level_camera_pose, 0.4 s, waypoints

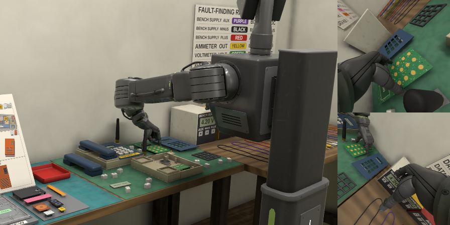R 218 359 1794, 0 100 0, -81 0 59, 81, tips 13 -10 103, 18 89 104, 3 90 105, -11 90 102, -24 88 86. L -45 513 1736, 0 100 0, -73 0 -68, 56, tips 12 8 104, 12 -86 105, 5 -37 62, -8 -34 56, -18 -33 50. Base. Camera 526, 1 21 98, 100 -5 0
R555590699500600500419500559081t500500500i500500500m500500500r500500500l500500500 L489628684500600500427500432056t500500500i500500500m500500500r500500500l500500500 B500500500

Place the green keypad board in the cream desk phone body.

L489628684500600500427500432048t500494500i500508500r500500499
